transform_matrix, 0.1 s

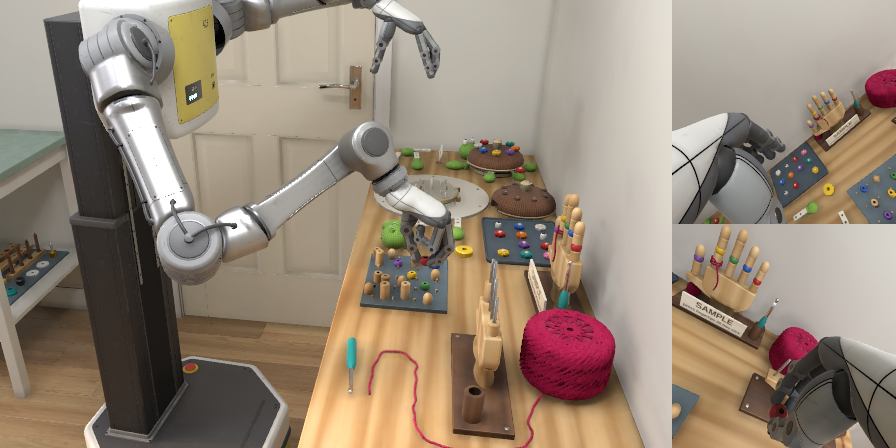R 652 -251 177, 1 0 -100, 100 -9 1, 11, tips 16 37 134, 26 65 135, 7 64 135, -11 46 61. L 556 85 440, 0 0 -100, -100 0 0, 104, tips 9 10 133, 25 -112 135, 6 -113 135, -11 -113 131. Base. Camera 720 -1289 731, -20 88 -43, 98 22 0
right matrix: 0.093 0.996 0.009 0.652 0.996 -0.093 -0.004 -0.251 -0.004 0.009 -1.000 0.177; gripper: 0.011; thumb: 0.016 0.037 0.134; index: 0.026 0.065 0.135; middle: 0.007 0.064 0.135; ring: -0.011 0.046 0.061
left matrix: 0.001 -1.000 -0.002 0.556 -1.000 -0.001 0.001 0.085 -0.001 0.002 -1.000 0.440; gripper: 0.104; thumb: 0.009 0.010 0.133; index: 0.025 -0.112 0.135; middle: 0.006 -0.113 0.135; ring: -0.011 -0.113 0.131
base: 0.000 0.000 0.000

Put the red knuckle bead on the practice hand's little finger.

right matrix: 0.014 1.000 0.018 0.675 1.000 -0.014 0.004 -0.300 0.005 0.018 -1.000 0.196; gripper: 0.000; thumb: 0.016 0.050 0.130; index: 0.025 0.057 0.133; middle: 0.006 0.058 0.132; ring: -0.011 0.046 0.060
left matrix: 0.001 -1.000 -0.003 0.556 -1.000 -0.001 0.002 0.085 -0.002 0.003 -1.000 0.440
